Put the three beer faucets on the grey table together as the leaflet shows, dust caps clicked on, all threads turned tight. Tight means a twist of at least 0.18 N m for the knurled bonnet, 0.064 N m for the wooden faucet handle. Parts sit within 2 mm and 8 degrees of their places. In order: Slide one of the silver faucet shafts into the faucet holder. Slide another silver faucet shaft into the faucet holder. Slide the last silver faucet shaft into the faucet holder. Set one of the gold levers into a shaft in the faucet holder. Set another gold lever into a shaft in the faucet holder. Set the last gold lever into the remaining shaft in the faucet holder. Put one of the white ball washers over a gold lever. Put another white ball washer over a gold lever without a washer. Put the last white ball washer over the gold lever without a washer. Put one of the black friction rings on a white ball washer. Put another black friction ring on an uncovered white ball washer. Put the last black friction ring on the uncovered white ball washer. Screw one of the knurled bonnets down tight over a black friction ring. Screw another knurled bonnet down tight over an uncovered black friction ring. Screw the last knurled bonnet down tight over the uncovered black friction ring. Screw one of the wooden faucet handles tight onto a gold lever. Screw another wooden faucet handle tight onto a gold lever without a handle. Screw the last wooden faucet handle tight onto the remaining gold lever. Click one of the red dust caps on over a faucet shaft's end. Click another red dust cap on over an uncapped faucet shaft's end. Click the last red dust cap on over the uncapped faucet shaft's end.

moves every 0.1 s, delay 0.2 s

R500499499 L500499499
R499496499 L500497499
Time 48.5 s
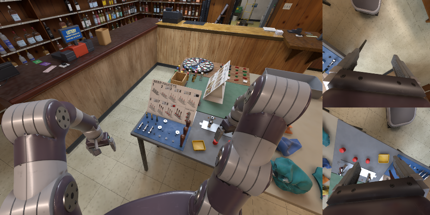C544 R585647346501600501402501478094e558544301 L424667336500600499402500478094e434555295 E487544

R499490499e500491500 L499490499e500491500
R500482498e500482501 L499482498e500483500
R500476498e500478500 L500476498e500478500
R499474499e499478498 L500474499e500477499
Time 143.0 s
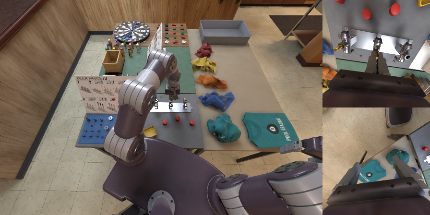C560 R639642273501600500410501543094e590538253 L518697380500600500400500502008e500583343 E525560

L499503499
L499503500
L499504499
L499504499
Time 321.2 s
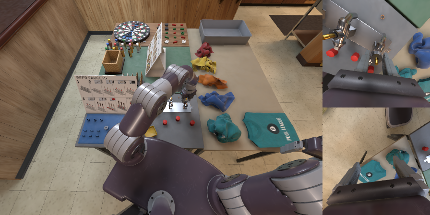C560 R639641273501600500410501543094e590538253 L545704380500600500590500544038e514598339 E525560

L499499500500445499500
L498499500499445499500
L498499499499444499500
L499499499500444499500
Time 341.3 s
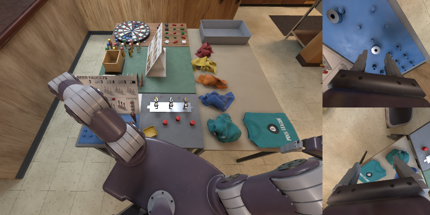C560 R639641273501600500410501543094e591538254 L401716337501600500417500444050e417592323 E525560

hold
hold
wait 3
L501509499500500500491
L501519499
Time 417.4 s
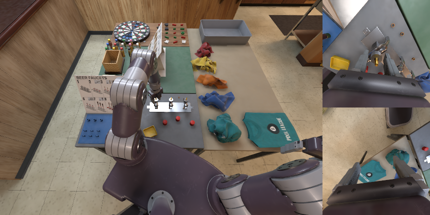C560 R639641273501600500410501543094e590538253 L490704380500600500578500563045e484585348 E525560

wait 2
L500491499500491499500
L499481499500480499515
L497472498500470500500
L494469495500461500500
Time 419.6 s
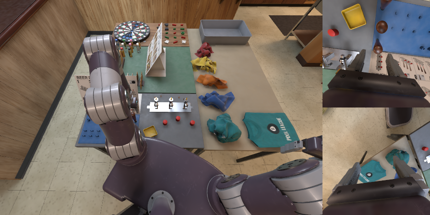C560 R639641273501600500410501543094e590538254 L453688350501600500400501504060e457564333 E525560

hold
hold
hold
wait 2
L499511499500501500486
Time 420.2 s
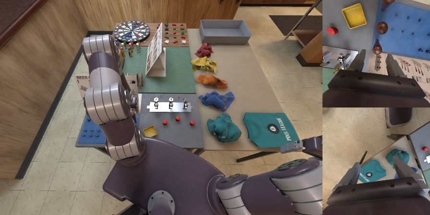C560 R639641273501600500410501543094e590538254 L453688350501600500400501502060e457563333 E525560

L498524499
L497529498
Re500500500 L497528498e497527508
L498521498501500501500e500521503
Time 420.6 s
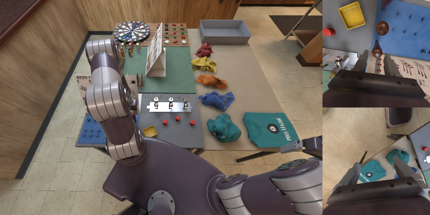C560 R639641273501600500410501543094e590538254 L452695350501600500400501502046e456568336 E525560

Re498502499 L499513498e501514501
Re499500500 L500505499e501506500
hold
hold
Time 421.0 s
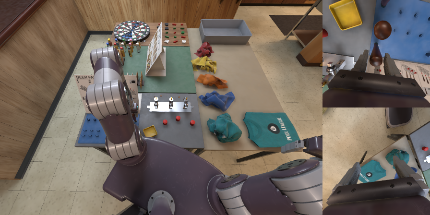C560 R639640273501600500410501543094e590538253 L452703349500600500400500502046e455576338 E525560

L499500499500500500482
hold
L500499499
hold
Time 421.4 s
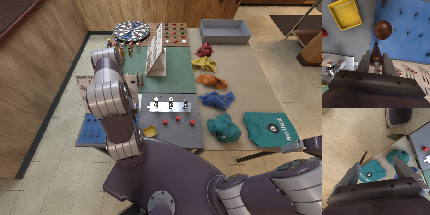C560 R639640273501600500410501543094e590538253 L452703349500600500400500502033e455577338 E525560

hold
hold
L500488499
L502476499
L511468499
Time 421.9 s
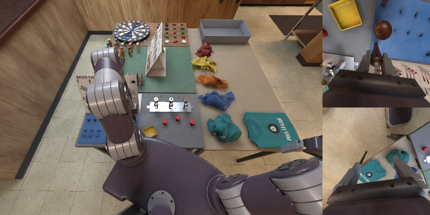C560 R639640273501600500410501543094e590538253 L452703349500600500400500502033e455577338 E525560

L522465500
L534463503
L545463506
L551469512
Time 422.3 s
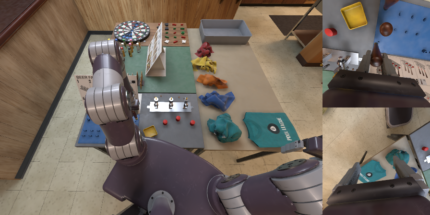C560 R639640273501600500410501543094e590538254 L457691350499600501400499502033e461566332 E525560

L555476517
L556481522499500498500
L556484524
L556485524
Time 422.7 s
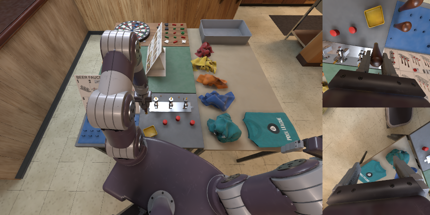C560 R639640273501600500410501543094e590538254 L477677355498600501400498502033e475556327 E525560

L556485523
L556486523
L555486523
L551488521
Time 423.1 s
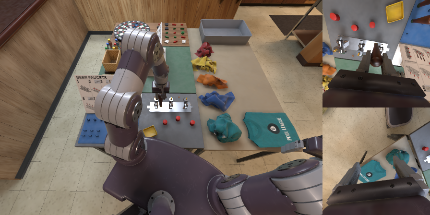C560 R639640273501600500410501543094e590537253 L502671366499600500400499502033e488557327 E525560

L547490520
L539495517
L530499513
L520500508
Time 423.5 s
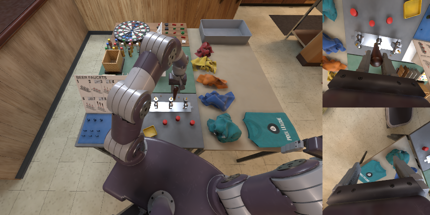C560 R639640273501600500410501543094e589537253 L524665375499600499400499502033e499562331 E525560

L512500505
hold
L500499500
hold
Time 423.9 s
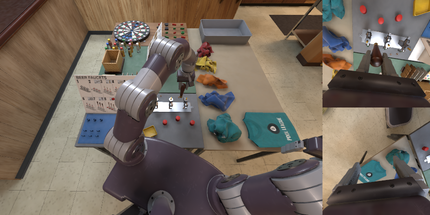C560 R639640273501600500410501543094e589537253 L534666379499600500400499502033e504567333 E525560

hold
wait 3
Re504496502 L507499499
L516500499500500499500
L520501500
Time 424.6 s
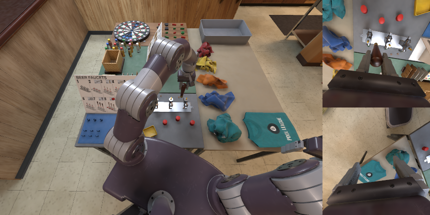C560 R639640273501600500410501543094e589537253 L535666380499600500400499502033e504567333 E525560

L519502499
L513502499
L505504499501499499500
L500503499
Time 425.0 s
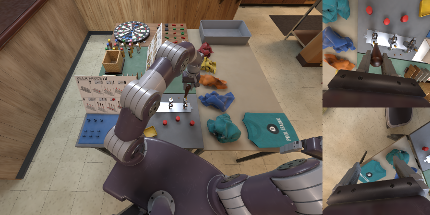C560 R639642273501600500410501543094e590538254 L543668380500600499400500502033e509571333 E525560

hold
hold
hold
hold
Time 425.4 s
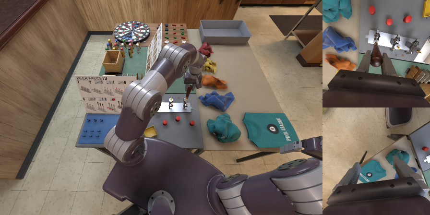C560 R639642273501600500410501543094e590538254 L545669380501600500400501501033e510572334 E525560

L498501500
L498503500
L498503499
L499503499
L499504499
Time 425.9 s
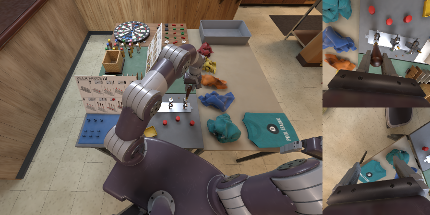C560 R639642273501600500410501543094e590538254 L544670380500600500400500501033e510573334 E525560

L499504500
L499503500
L499503500
hold
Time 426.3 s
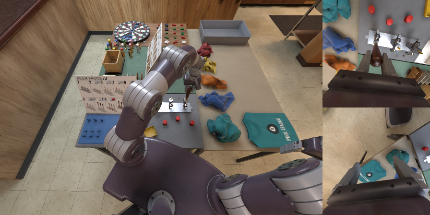C560 R639642273501600500410501543094e590538254 L545673380500600500400500501033e510574334 E525560

hold
L498501499
hold
L498501499500504500500
L498501499500523500500
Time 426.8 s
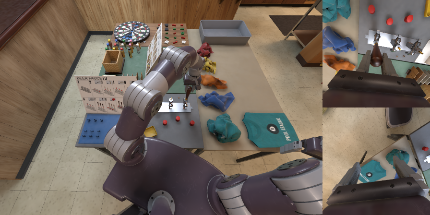C560 R639642273501600500410501543094e590538254 L545673380500600500400500501033e511575335 E525560

L498501499500544500500
L498501500500553500500
L498501500500554501500
L498501500501555501500
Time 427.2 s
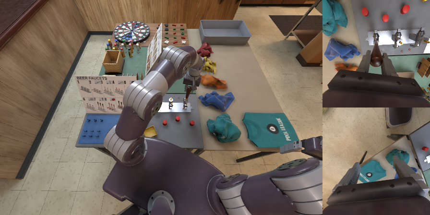C560 R639642273501600500410501543094e590538254 L545673380501600500406500535033e511575335 E525560

L498501500501555501500
L499501500501555501500
L499501500501555501500
L499501500501555500500
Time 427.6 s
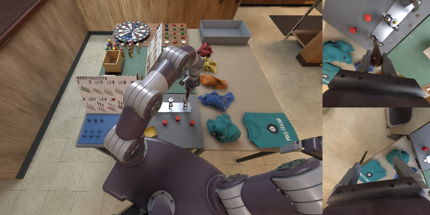C560 R639642273501600500410501543094e590538254 L545673380501600500463501593033e511575335 E525560

L499501500501555500500
L499500499502555500500
L500500499502555500500
L500500499501555500500
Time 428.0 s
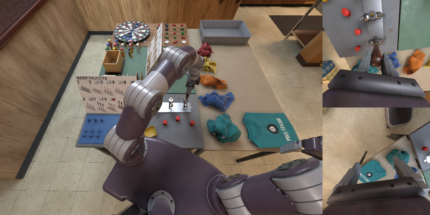C560 R639642273501600500410501543094e591538254 L545673380500600499543501590033e511575335 E525560

L500500499501555500500
L500500498501555500500
L500500498501552500500
L499500498500543500500
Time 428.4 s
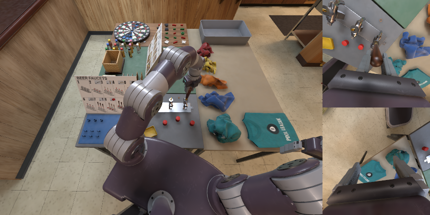C560 R639642273501600500410501543094e591538253 L545673380500600500596500528033e511575335 E525560

L499501498500532500510
L499501498500518500509
L499499499500502500500
L499498500500477500500
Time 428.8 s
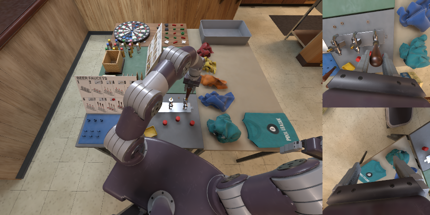C560 R639642273501600500410501543094e590538253 L545674380500600500593500464043e511575334 E525560

L498499500500454499500
L498499499499444499500
L498499499499442499500
L499499500500442500500
